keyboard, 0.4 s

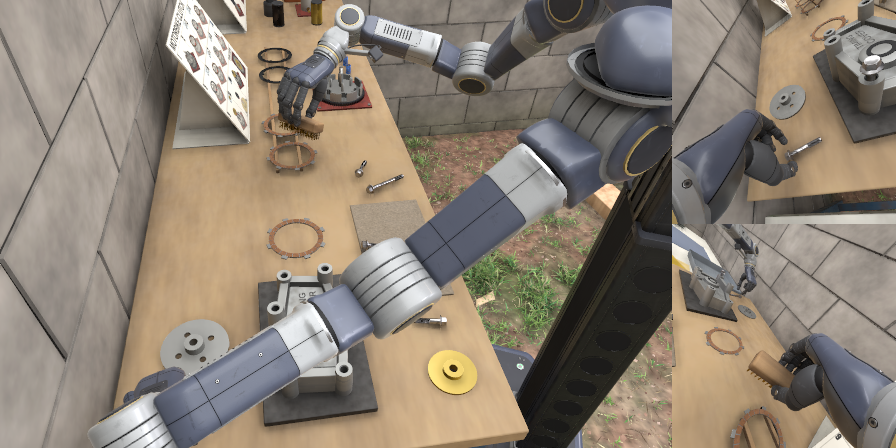R -70 571 944, -25 91 -33, -54 -42 -73, 26, tips 14 25 124, 21 66 126, 4 66 126, -13 66 122, -27 60 108. L -196 670 316, 6 100 3, 39 0 -92, 17, tips 16 -24 125, 15 -70 125, 6 -44 74, -10 -40 66, -21 -39 60. Base. Camera 718, 1 68 73, 100 -1 0

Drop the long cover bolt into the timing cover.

R> x15 L> f6 w1 x1
